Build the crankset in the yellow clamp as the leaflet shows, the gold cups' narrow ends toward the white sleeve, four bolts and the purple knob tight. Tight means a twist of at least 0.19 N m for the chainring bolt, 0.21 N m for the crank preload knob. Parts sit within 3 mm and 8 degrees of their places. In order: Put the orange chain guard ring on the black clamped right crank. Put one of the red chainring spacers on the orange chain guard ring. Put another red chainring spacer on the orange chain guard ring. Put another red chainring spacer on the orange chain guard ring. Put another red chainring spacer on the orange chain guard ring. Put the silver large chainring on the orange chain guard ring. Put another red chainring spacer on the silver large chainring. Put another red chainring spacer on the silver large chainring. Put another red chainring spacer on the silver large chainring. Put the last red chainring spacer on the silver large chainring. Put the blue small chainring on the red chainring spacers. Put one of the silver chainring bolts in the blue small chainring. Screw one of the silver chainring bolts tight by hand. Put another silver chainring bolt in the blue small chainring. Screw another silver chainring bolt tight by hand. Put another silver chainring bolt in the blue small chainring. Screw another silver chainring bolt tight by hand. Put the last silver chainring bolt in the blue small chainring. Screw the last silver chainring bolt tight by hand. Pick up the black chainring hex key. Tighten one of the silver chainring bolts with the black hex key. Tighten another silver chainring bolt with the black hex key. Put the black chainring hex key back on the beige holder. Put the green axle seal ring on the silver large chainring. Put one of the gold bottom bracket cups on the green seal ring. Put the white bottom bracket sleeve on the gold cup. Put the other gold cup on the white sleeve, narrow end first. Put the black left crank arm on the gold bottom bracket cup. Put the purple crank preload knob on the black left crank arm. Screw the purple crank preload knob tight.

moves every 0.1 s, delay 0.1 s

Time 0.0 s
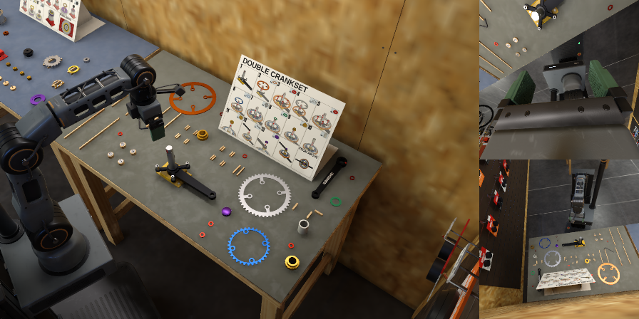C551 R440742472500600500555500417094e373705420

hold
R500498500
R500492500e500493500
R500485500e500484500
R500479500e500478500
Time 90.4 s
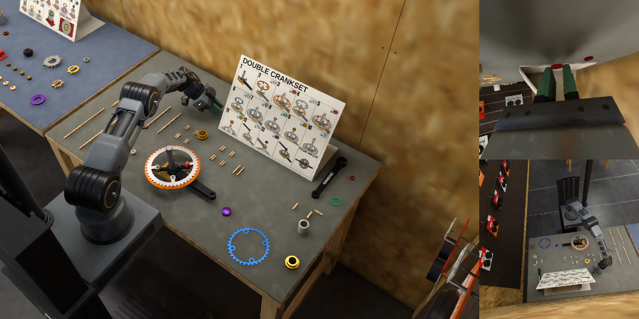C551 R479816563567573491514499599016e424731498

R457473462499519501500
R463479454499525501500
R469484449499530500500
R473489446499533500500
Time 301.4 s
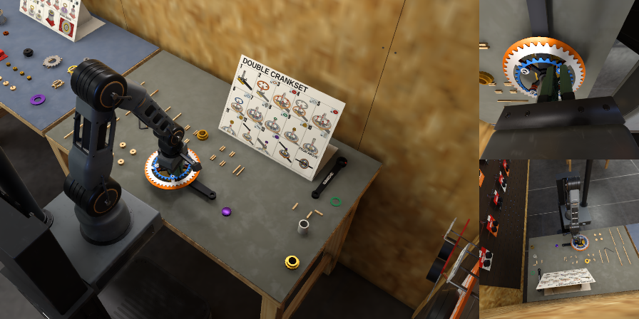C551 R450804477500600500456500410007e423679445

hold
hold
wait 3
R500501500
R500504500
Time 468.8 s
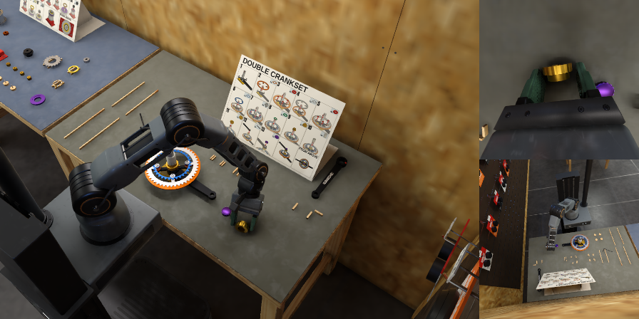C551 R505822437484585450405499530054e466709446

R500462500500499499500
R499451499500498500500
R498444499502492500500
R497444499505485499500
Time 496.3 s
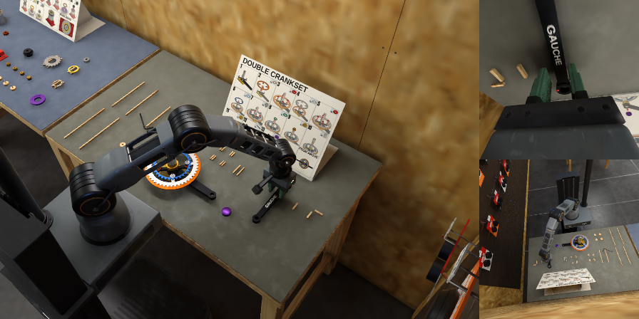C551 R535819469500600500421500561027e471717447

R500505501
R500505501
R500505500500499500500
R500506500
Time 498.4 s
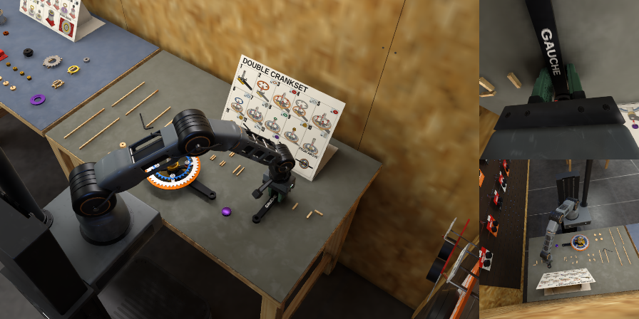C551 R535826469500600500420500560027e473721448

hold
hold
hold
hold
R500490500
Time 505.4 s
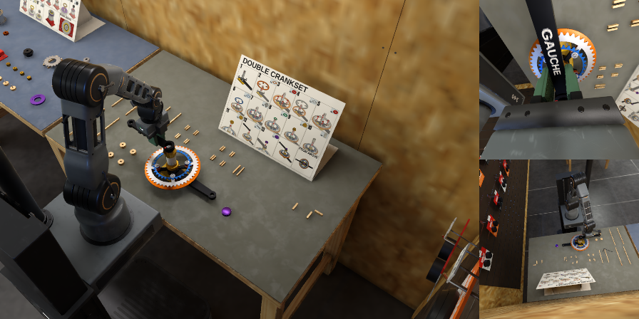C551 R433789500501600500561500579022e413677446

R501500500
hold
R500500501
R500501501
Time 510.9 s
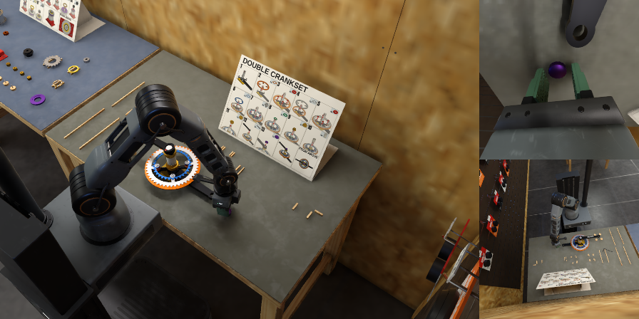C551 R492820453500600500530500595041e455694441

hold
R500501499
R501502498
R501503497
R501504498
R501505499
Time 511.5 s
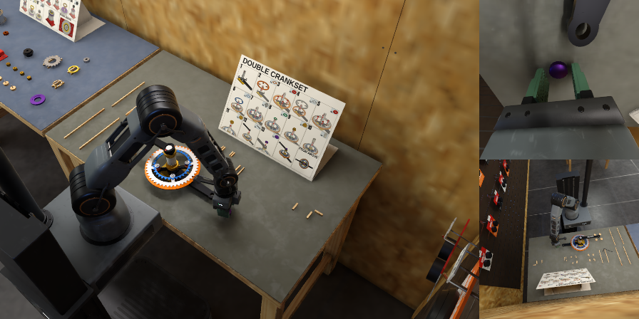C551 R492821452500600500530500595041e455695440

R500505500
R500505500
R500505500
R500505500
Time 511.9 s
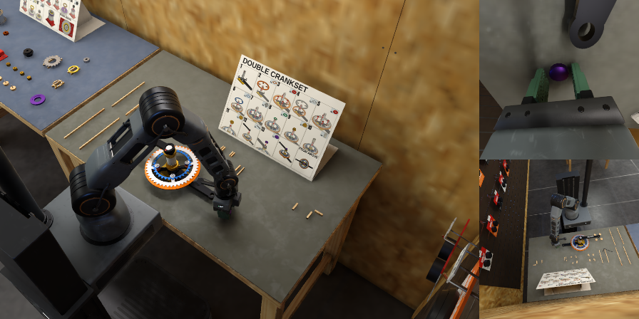C551 R492823452500600500530500595041e457696441

R500505500
R500505500
R500505500
R500500500
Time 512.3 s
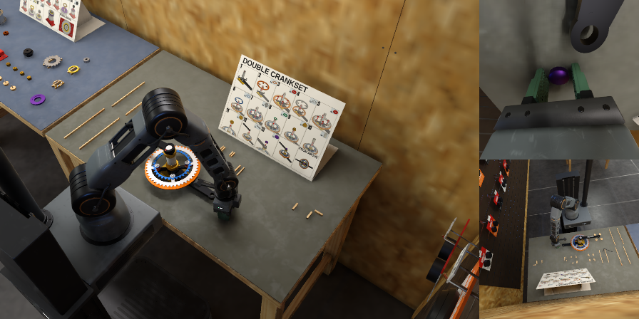C551 R492825452500600500530500595041e458697441

hold
hold
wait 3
R500499500500500500482
R500498500
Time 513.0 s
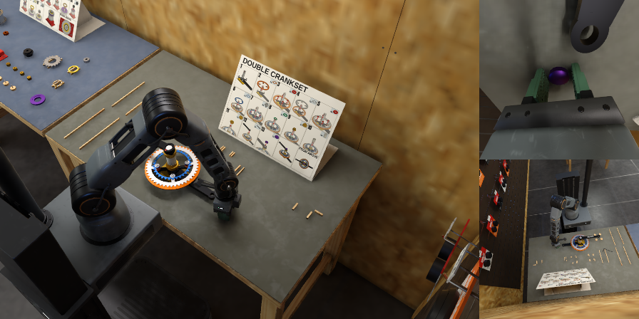C551 R492825452500600500530500595041e458697441

R500498500
hold
hold
hold
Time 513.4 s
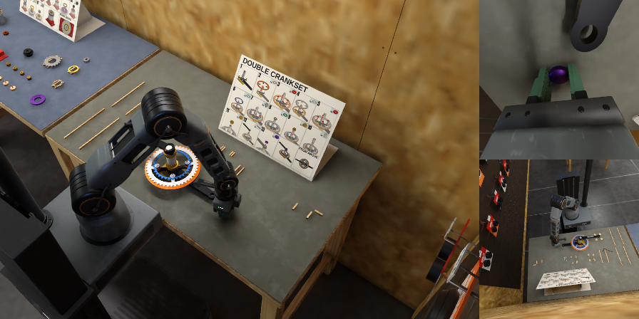C551 R492825452500600500530500595030e458697441

R500500500500500500492
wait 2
R500490500
R499478501
R494465504500497500500
R488458509500493501500
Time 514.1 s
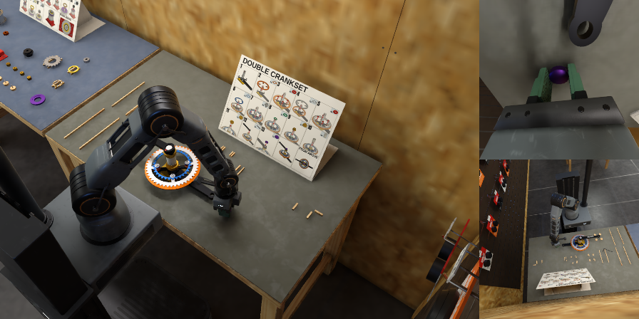C551 R492820452500600500530500595030e455694440

R478457518500487501500
R470461526500482500500
R464467531500478500500
R461471533500476501500
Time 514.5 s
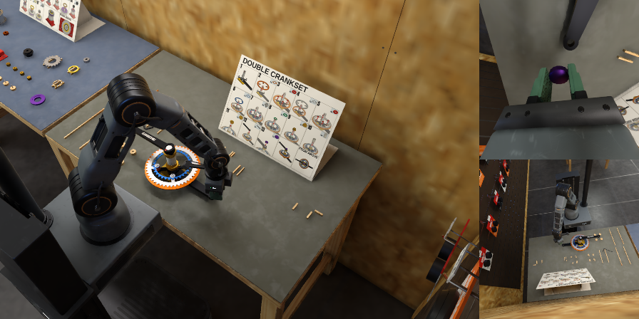C551 R482801460501600500509500600030e434681439

R460475534500476501500
R459477535500475501500
R459478535500475501500
R459478535500475501500
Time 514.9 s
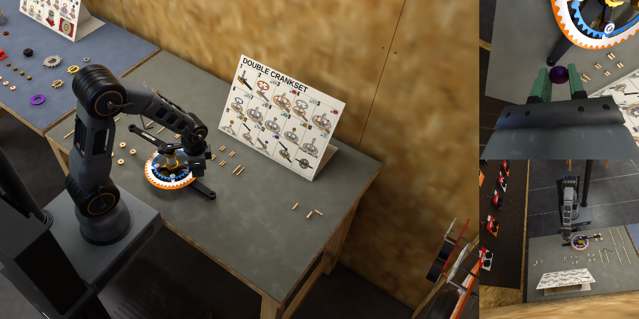C551 R465791474500600500474501597030e420676438

R461479533501476501500
R464481531501478501500
R470487526500482501500
R478495520500486500500
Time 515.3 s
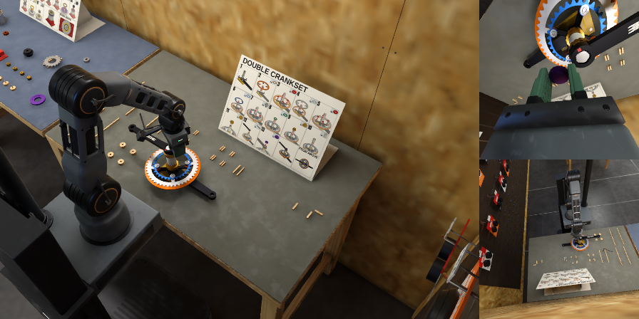C551 R451783486500600500447500585030e413675436

R487504512501492500500
R495510505
R499508501500499501500
hold
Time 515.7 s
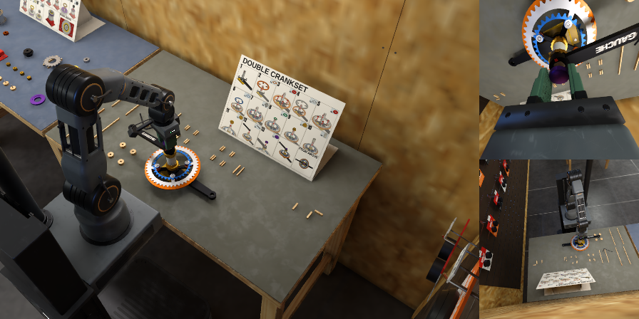C551 R444784492500600500436500577030e413675438

hold
R500500500
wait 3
R500501500
R500503501
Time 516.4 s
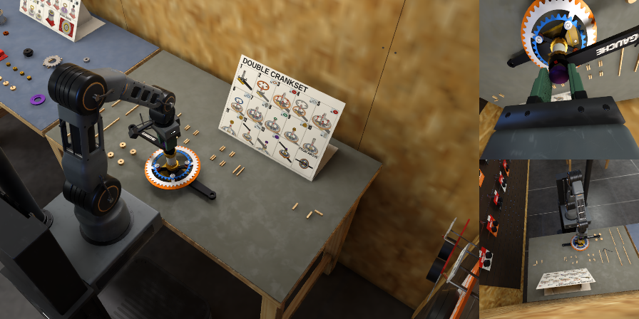C551 R444784492500600500436500577030e413675438

R500504501
R501504501
R501504500
R500504500
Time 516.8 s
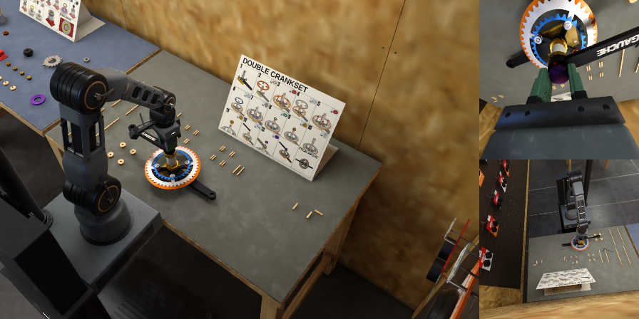C551 R444786492499600500436500577030e414676440

R500504500
R500504500
R500500500
hold
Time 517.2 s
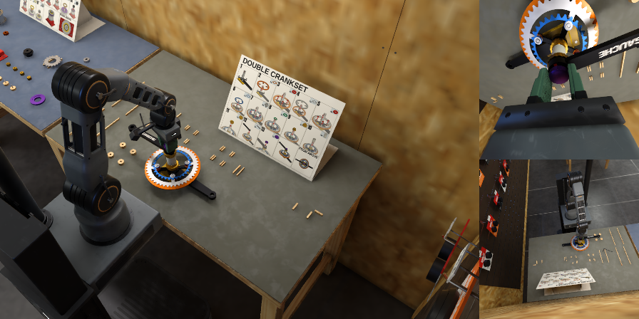C551 R445787492500600500436500577030e414676440

hold
hold
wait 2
R500500500500524500500
R500500500500548500500
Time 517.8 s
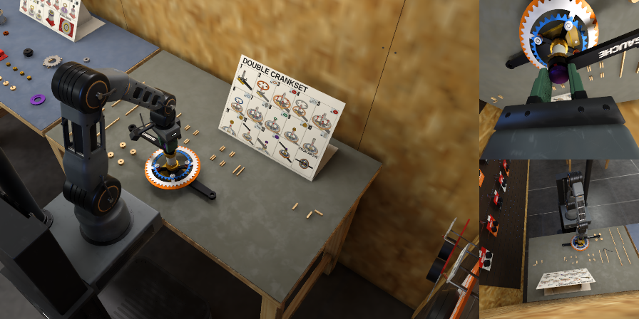C551 R445787492500600500436500577030e414676440

R500500500500559500500
R500500500500559500500
R500500500500560500500
R500500500500560500500
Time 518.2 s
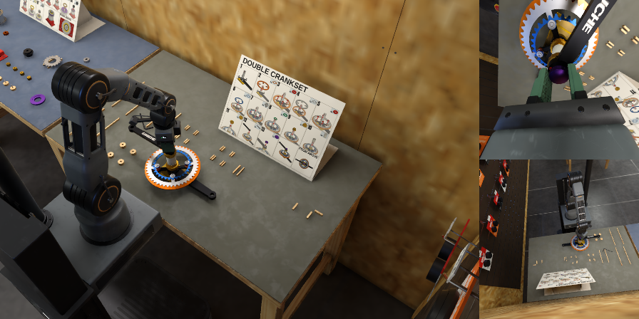C551 R445787492500600500518500598030e414676440

R500500500500560500500
R500500500500559500500
R500500500500559500500
R500500500500559500500
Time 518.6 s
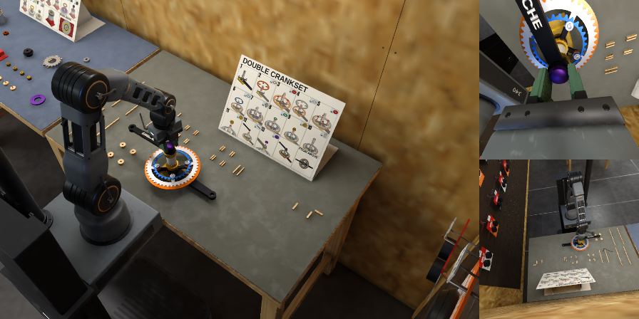C551 R445787492500600500581500559030e414676440

R500500500500560500500
R500500500500560500500
R500500500500559500500
R500500500501559500500
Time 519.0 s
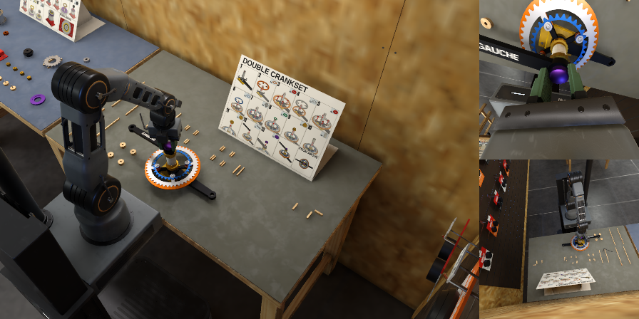C551 R444787492500600500597500477030e414676440

R500500500501560500500
R500500500500560500500
R500500500500560500500
R500500500501560500500
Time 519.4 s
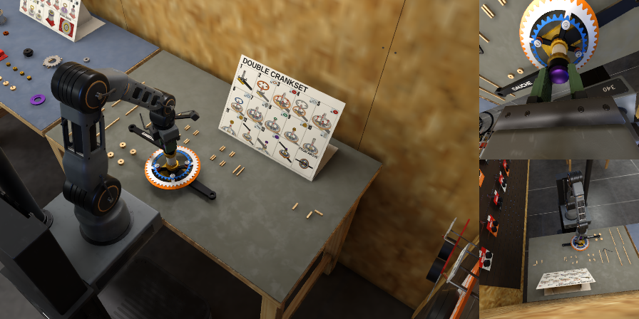C551 R444787492500600500545500411030e414676440

R500500500501559500500
R500500500500559500500
R501500500501560500500
R501500500501560500500
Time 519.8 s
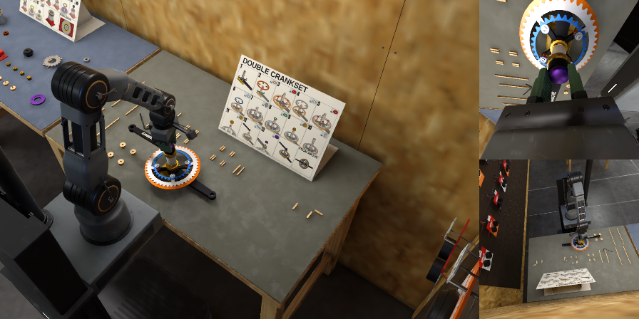C551 R444787492500600500462500408030e414676440

R501500500501560500500
R500500500501559500500
R500499500501559500500
R500498500500556500500
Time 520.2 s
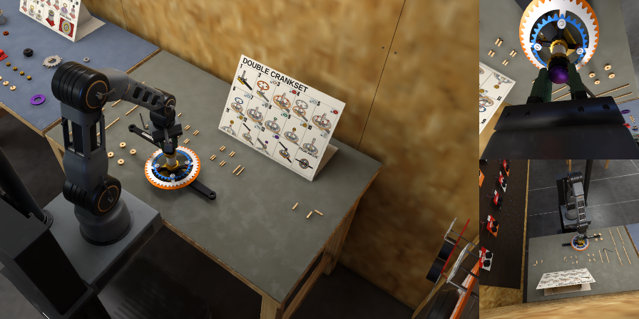C551 R444787492500600500405500470030e414676440

R500498500500536500500
R500498500500514500500
hold
hold
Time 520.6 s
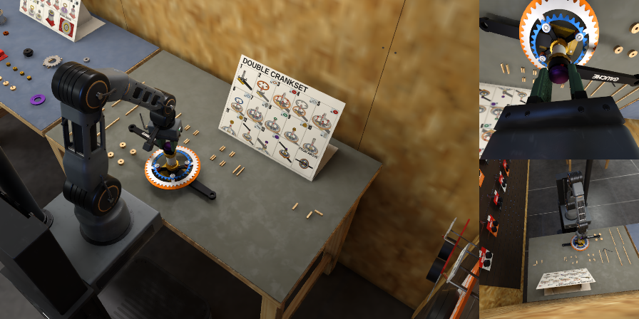C551 R444787492500600500403500523030e414676440

R500499500500500500510
R500499499500500500508
hold
R500500499500496500500
R500500500500477500500
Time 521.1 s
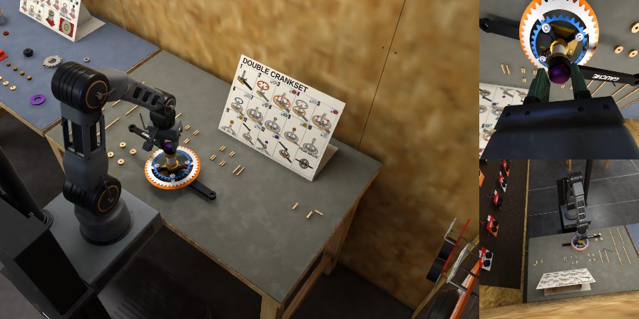C551 R444787492500600500403500522039e414676440

R500500500500457500500
R500500500500447500500
R500500500500445499500
R500500500500444499500
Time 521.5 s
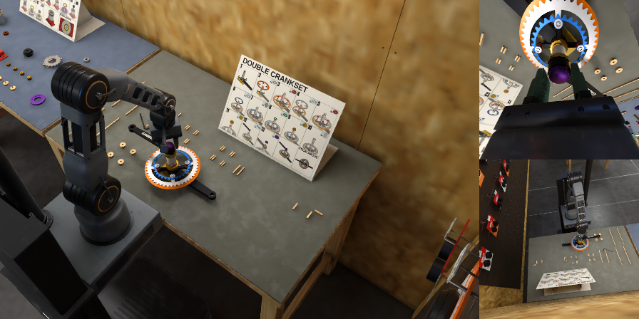C551 R444787492500600500407500462038e414676440

R500500500499444500500
R500500500499444500500
R500500500500444500500
R500500500500444500500
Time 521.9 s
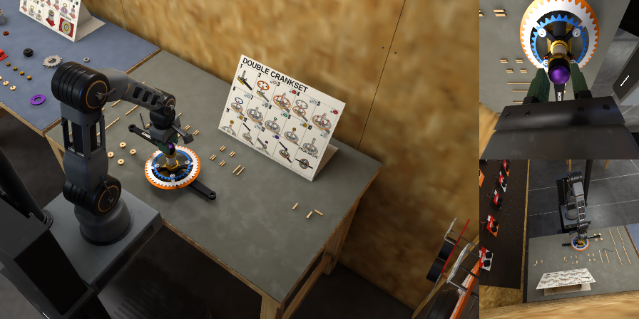C551 R444787492500600500464500407038e414676440

R500500500500445500500
R501500500499445500500
R500500500499444500500
R500500500500444500500
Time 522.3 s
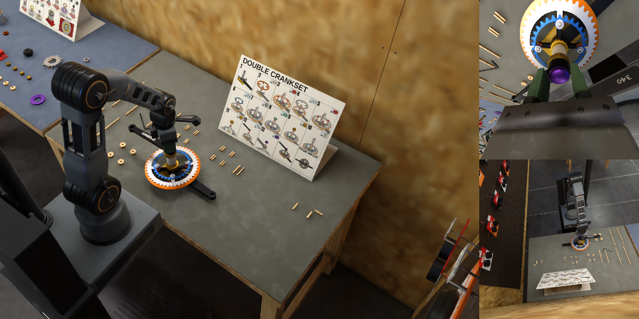C551 R444787492500600500552500414038e414676440

R500500500500444500500
R500500500500444500500
R500500500500444500500
R500500500500444500500
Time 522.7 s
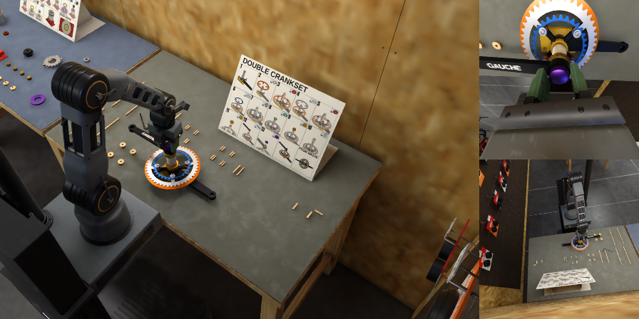C551 R444787492500600500595500469038e414676440

R500500500500444499500
R500500500500445499500
R500500500499445500500
R500500500499444500500
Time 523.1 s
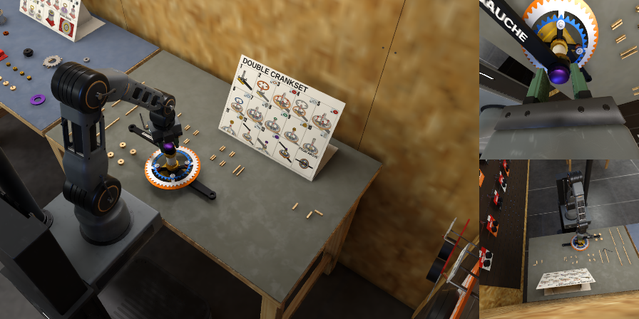C551 R444787492500600500588500547038e414676440

R500500500500444500500
R500500499500444500500
R500500500500444500500
R501500500500444500500
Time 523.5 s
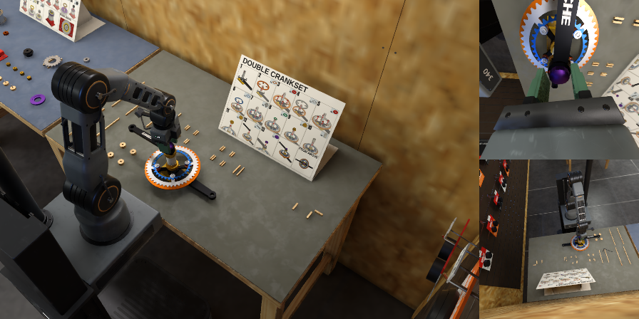C551 R444787492500600500526500597038e414676440

R500500500500445499500
R500499500500445499500
R500499500500448500500
R500500500500466500500
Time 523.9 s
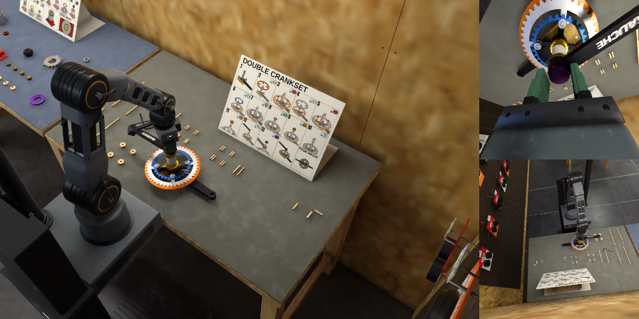C551 R444787492500600500448500585038e414676440

hold
R500500500500498500500
hold
hold
R500500500500501500485
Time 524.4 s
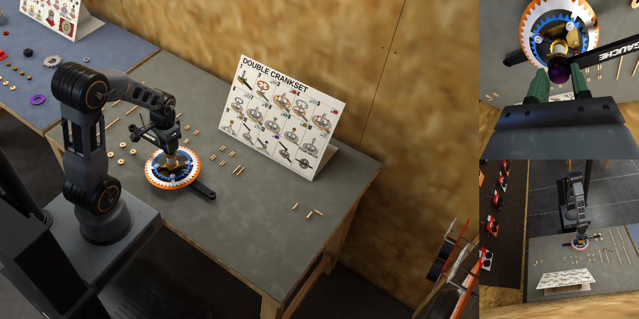C551 R444787492500600500432500573038e414676440

hold
hold
R500500500500504500500
R500500500500522500500
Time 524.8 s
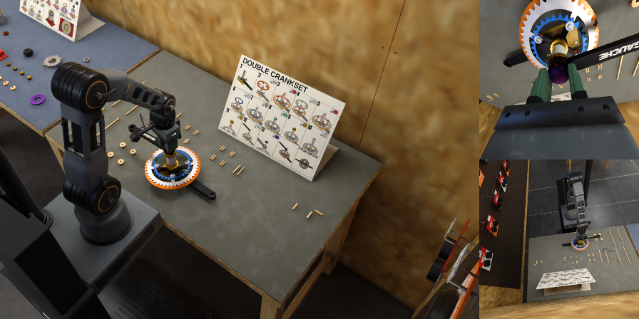C551 R444787492500600500434500575030e414676440

R500500500500542500500
R500500500500553500492
R500500500500556500500
R500500500500556500500
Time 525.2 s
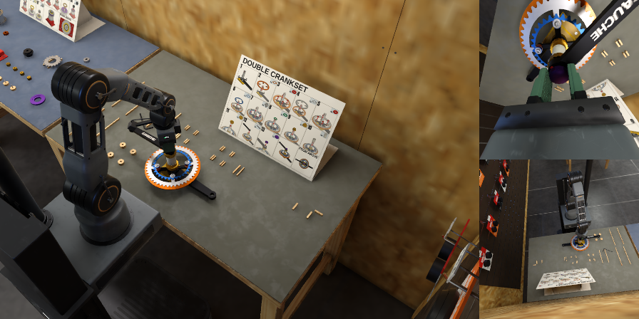C551 R444787492500600500487500599030e414676440

R500500500501556500500
R500500500501556500500
R500500500501556500500
R500500500501556500500
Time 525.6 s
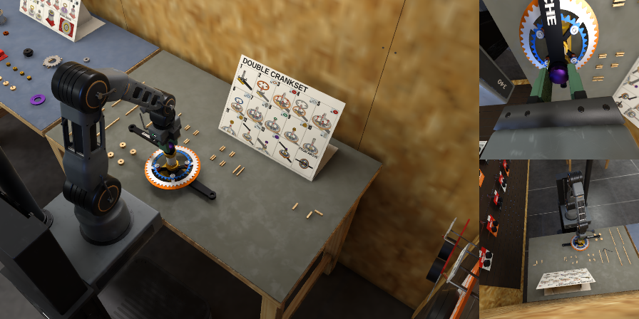C551 R444787492500600500563500578030e414676440

R500500500501556500500
R500500500501556500500
R500500500501556500500
R500500500501555500500
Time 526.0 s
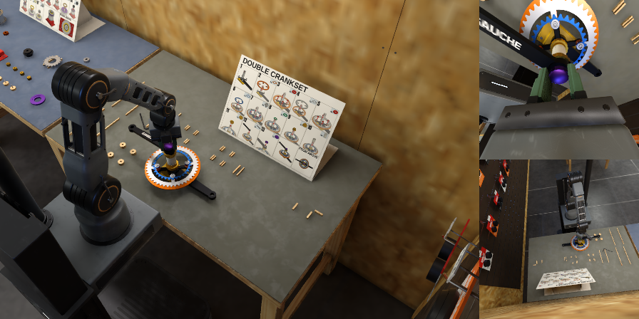C551 R444787492500600500600500497030e414676440

R500500500500555500500
R500500500500556500500
R500500500500556500500
R500500500500556500500
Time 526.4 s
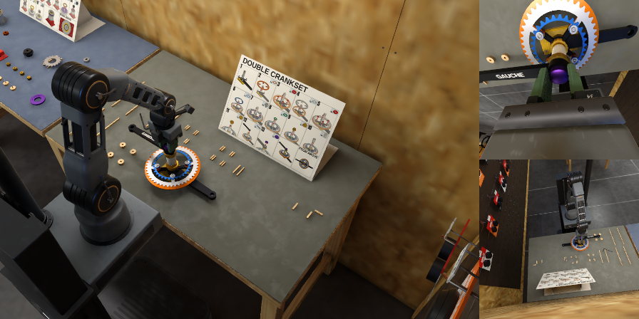C551 R444787492500600500567500426030e414676440

R500500500500556500500
R500500500501556500500
R500500500501556500500
R500500500500556500500
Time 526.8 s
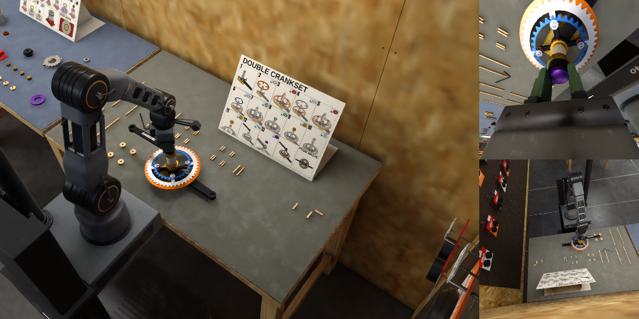C551 R444787492500600500502500400030e414676440

R500500500500556500500
R500500500501556500500
R500500500501556500500
R500500500501556500500
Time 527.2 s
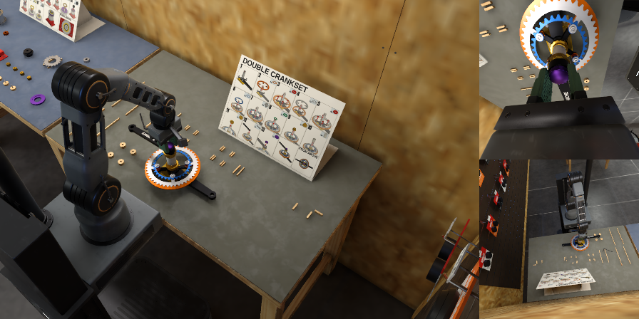C551 R444787492500600500429500430030e414676440

R500500500501556500500
R500500500501556500500
R500500500500552500500
R500500500500533500500
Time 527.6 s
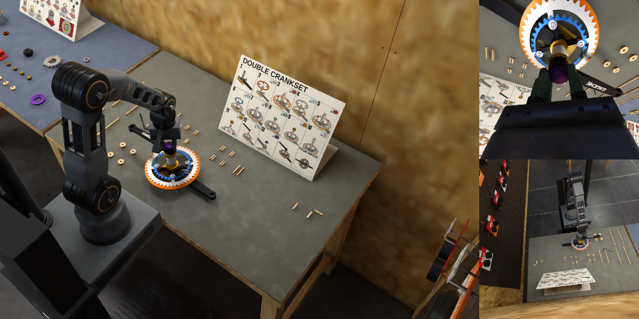C551 R444787492500600500400500503030e414676440

hold
R500500500500502500500
hold
R500500500500500500510
R500500500500500500508
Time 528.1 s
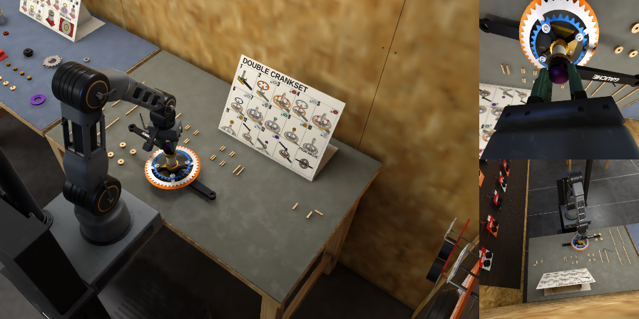C551 R444787492500600500403500523030e414676440

hold
hold
R500500500500496499500
R500500500500477499500
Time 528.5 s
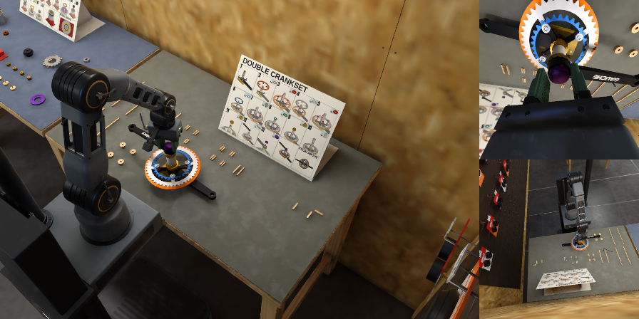C551 R444787492500600500403500522038e414676440

R500500500500457500500
R500500500500447500500
R501500500500445500500
R500500500499444500500
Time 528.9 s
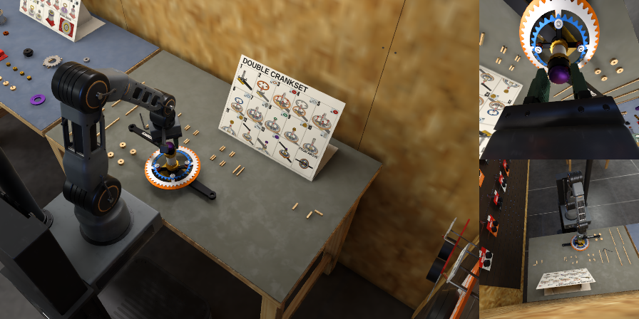C551 R444787492500600500407500462038e414676440

R500500500499444500500
R500500500500444500500
R500500500500444500500
R500500500500445500500
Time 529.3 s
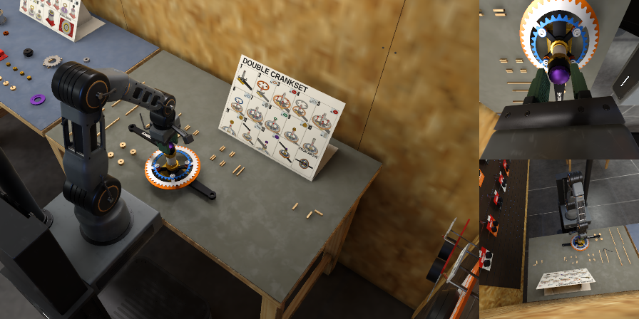C551 R444787492500600500474500404038e414676440

R500500500500445500500
R500500500500444500500
R500499500499444500500
R500499500499444499500
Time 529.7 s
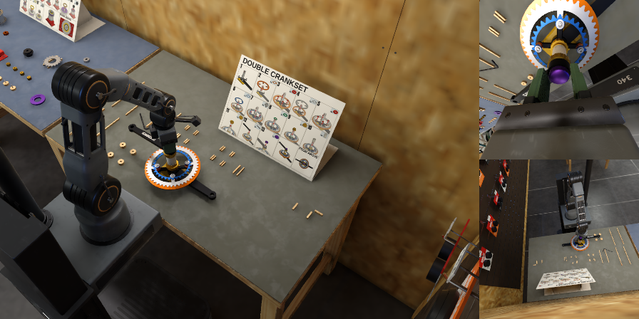C551 R444787492500600500552500414038e414676440

R500500500500444500500
R500500500500444500500
R501500500500444500500
R500500500500444500500
